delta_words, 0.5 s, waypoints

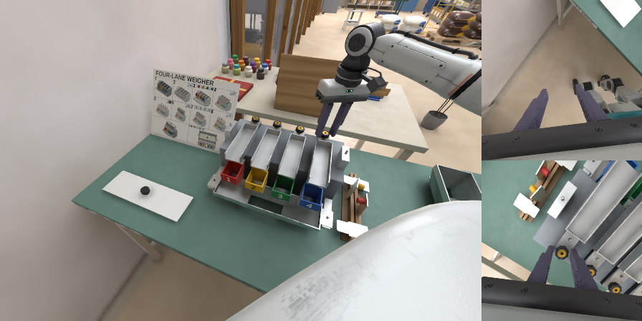R 277 372 483, 0 100 0, -99 0 -10, 37. L -412 270 -11, 0 100 0, 89 0 46, 61. Base. Head -27 46. Camera 1361, 0 72 69, 100 0 0

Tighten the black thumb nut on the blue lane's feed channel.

R right 0 close 13 L right 1 B500500500 E502500
